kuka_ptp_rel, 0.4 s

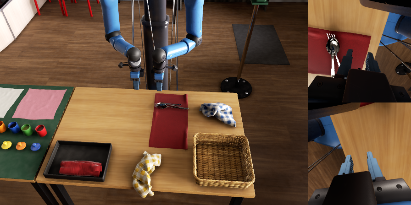R joints -35 -15 122 0 -106 -55, 289 -67 88, 0 0 -100, 100 0 0, 35. L joints -36 -15 121 0 -106 -54, 290 68 86, 1 0 -100, -100 0 -1, 34. Torso joints 732. Base. Camera 1450 214 1156, -69 -11 -72, -12 99 -3

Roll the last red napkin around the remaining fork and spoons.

R: PTP_REL {A1 0.09, A2 -0.17, A3 0.13, A4 0.02, A5 0.07, A6 -0.09}
L: PTP_REL {A1 -0.14, A2 0.01, A3 0.01, A4 -0.04, A5 -0.03, A6 0.13}
SET_base({forward -3.8, left 85.6, turn_left 0.77})
